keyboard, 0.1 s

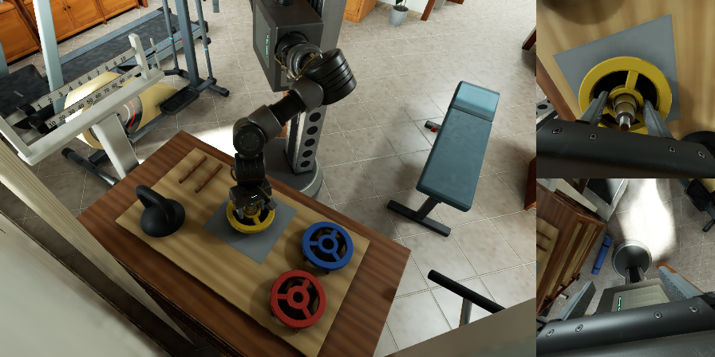R -176 465 1130, 0 100 0, -26 0 97, 110. L -24 783 476, 1 100 0, -89 1 -46, 60. Base. Camera 854, 3 79 61, 100 -4 0

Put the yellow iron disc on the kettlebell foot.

L> x10
